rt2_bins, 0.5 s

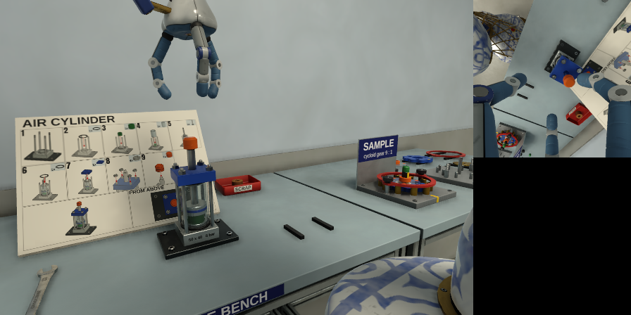R 468 158 1153, 0 0 -100, 100 -10 0, 80, tips 0 -48 147, 41 24 146, -42 24 147. Base. Camera 25 334 1126, 85 -49 -20, -51 -86 -4

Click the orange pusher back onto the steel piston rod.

1 128 128 128 128 128 128 112 128 128 128 128 128 128 128 128 128 128 128 128
